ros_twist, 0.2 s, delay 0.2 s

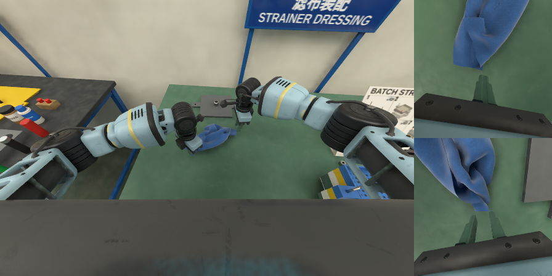R 593 -154 48, 0 0 -100, 100 8 0, 28. L 450 69 54, 0 -1 -100, -73 -68 0, 0. Base. Head 0 54. Camera 151 0 569, 58 0 -81, 0 -100 0

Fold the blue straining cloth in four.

right_twist: {linear: {x: -0.005, y: 0.008, z: -0.010}, angular: {x: 0.00, y: 0.00, z: -0.20}}
right_gripper: {position: 0.028}
left_twist: {linear: {x: -0.002, y: 0.002, z: -0.003}, angular: {x: 0.00, y: 0.00, z: -0.69}}
left_gripper: {position: 0.002}
cmd_vel: {linear: {x: 0.000, y: 0.000}, angular: {z: 0.00}}
head: {pan: 0.00, tilt: 0.00}
